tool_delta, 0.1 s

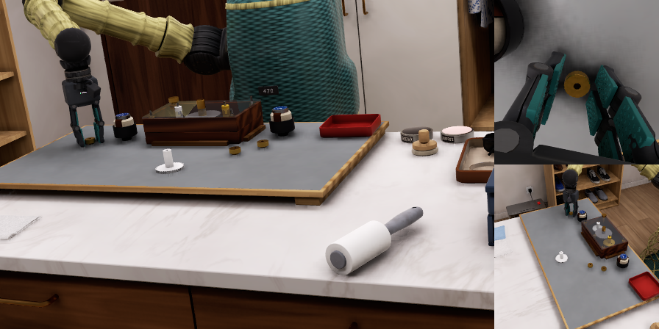R -462 489 2001, 0 100 0, -93 -1 -37, 35. Camera 540, -4 29 96, 99 13 0

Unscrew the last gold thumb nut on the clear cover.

R500500492500500513500
